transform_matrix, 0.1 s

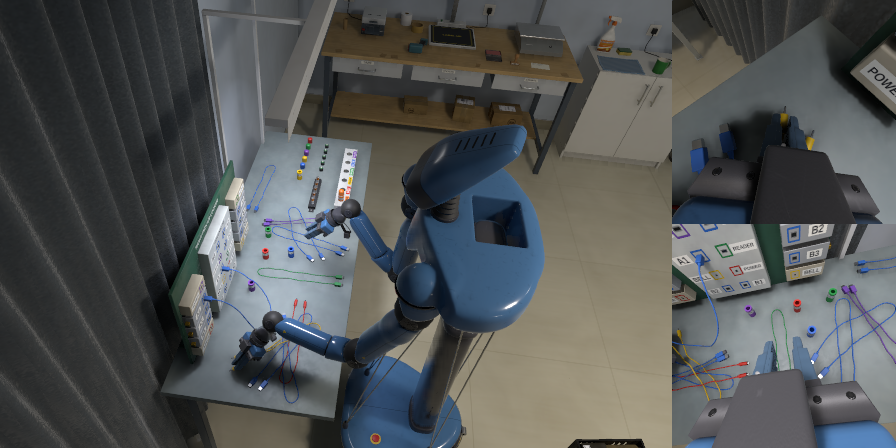R 467 -308 250, 71 0 -71, 0 -100 0, 26. L 641 186 34, 52 42 -74, 62 -78 -1, 11. Base. Camera 240 1045 1686, 6 -70 -71, -99 -14 5
right matrix: 0.708 0.003 0.706 0.467 0.005 -1.000 -0.001 -0.308 0.706 0.004 -0.708 0.250; gripper: 0.026
left matrix: 0.583 0.620 0.525 0.641 0.455 -0.784 0.422 0.186 0.673 -0.007 -0.739 0.034; gripper: 0.011
base: 0.000 0.000 0.000

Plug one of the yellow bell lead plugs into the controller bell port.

left matrix: 0.591 0.627 0.508 0.644 0.496 -0.779 0.384 0.206 0.637 0.025 -0.771 0.074; gripper: 0.000
